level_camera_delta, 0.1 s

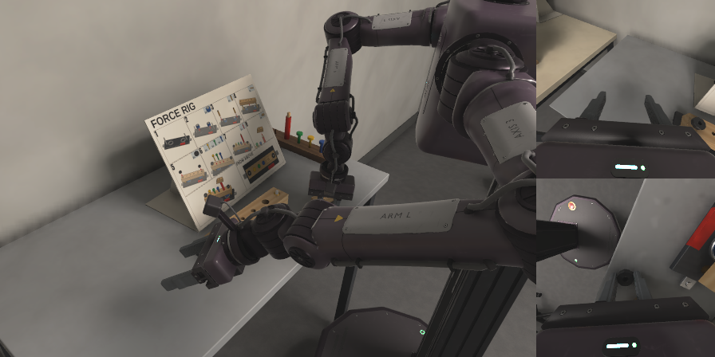R 188 667 837, 0 100 0, -99 0 14, 29. L -128 525 499, -80 58 17, 21 0 98, 70. Base. Camera 684, 3 55 83, 100 -5 0

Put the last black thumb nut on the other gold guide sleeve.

R492470501500496500472 L500500500 B500500500
